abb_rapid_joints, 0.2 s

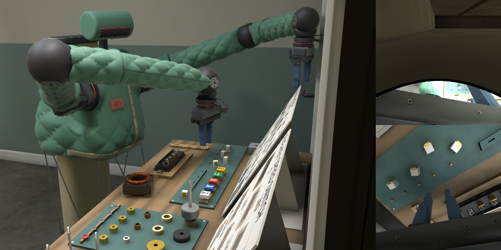R joints 120 43 -114 121 -73 77 -103, 642 -135 60, 0 -1 -100, -9 -100 1, 25. L joints 115 29 -99 78 -70 98 -131, 881 125 246, 0 0 -100, 0 -100 0, 110. Torso joints 485. Camera 1260 -1221 491, -51 81 -29, 85 53 -1
T_ROB_R: MoveAbsJ [120.1,42.8,-114.1,120.8,-73.0,77.2,-103.4], vmax, fine, tool0;
T_ROB_R: g_MoveTo 25.1;
T_ROB_L: MoveAbsJ [115.0,29.0,-98.7,78.0,-69.9,97.8,-131.2], vmax, fine, tool0;
T_ROB_L: g_MoveTo 110.0;
Set_torso [484.9];

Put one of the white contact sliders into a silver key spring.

T_ROB_R: MoveAbsJ [119.2,38.8,-114.6,115.9,-72.5,75.9,-97.2], vmax, fine, tool0;
T_ROB_L: MoveAbsJ [115.0,29.0,-98.7,78.1,-69.9,97.8,-131.2], vmax, fine, tool0;
